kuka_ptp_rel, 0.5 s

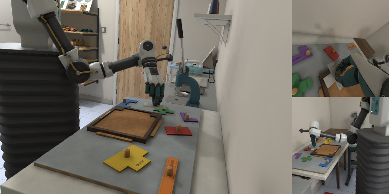R joints 22 0 88 -38 -103 75, 467 -338 937, 0 0 -100, 8 -100 0, 9, tips 16 34 125, 24 58 125, 7 58 126, -10 41 59, -22 41 53. Torso joints 431. Base. Camera 200 -1107 1204, 27 92 -30, 96 -26 8

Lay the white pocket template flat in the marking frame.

PTP_REL {A1 -9.29, A2 3.14, A3 14.78, A4 12.30, A5 10.99, A6 -26.73}
GRIP(0.0)
